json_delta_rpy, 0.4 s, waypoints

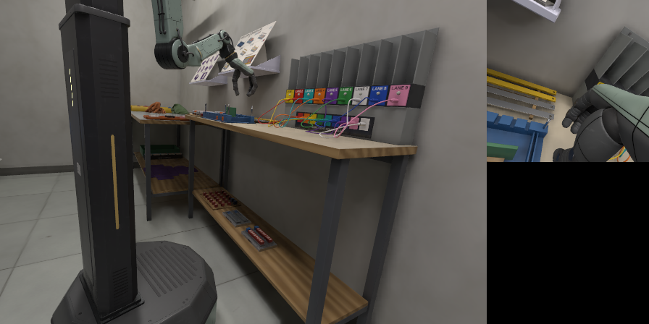R 565 89 1008, 9 9 -99, 82 -57 3, 38, tips 20 27 148, 27 85 150, 5 85 150, -16 86 145. Base. Camera -312 -827 934, 69 69 -23, 72 -69 7

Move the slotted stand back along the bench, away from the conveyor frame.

{"arm": {"position": {"x": 17.6, "y": 63.9, "z": -7.2}, "rotation": {"roll": -3.4, "pitch": 3.8, "yaw": 15.8}, "grip": 0.34, "thumb": {"thumb_x": -0.3, "thumb_y": -1.0, "thumb_z": 0.3}, "index": {"index_x": 0.1, "index_y": -0.2, "index_z": 0.1}, "ring": {"ring_x": 0.0, "ring_y": 0.6, "ring_z": 0.0}}}
